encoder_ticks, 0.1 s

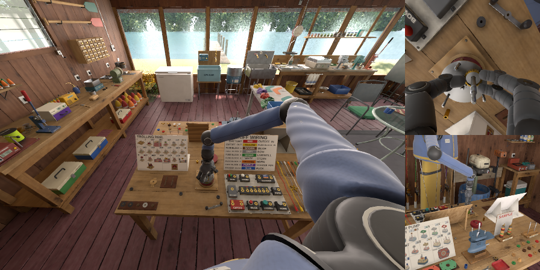R joints 81 46 -114 107 -62 -15 36, 647 -273 81, 0 0 -100, -39 92 0, 24, tips 0 -25 159, 15 22 160, -15 22 160. Torso joints 924. Base. Camera 137 -39 938, 72 -28 -63, -37 -93 0
2972,2568,753,3268,1337,1881,2460,24,0,-25,159,15,22,160,-15,22,160,924,0,0,2048

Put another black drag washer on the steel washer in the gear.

2973,2569,754,3269,1337,1881,2461,28,0,-27,158,15,24,160,-15,24,160,924,0,0,2048
